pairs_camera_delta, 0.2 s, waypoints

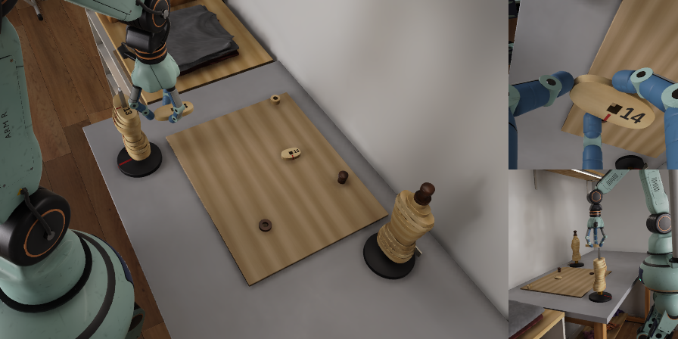R -199 -128 970, -2 61 79, 92 -29 25, 39, tips 0 -28 146, 24 13 146, -25 13 146. Base. Camera 961, 2 -60 -80

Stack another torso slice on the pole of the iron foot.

position x=-9 y=-13 z=-8 rotation rx=-0.6 ry=+5.4 rz=+7.8 grip=-15 thumb thumb_x=+0 thumb_y=+1 thumb_z=-1 index index_x=-6 index_y=-2 index_z=-2 middle middle_x=+8 middle_y=-1 middle_z=-2
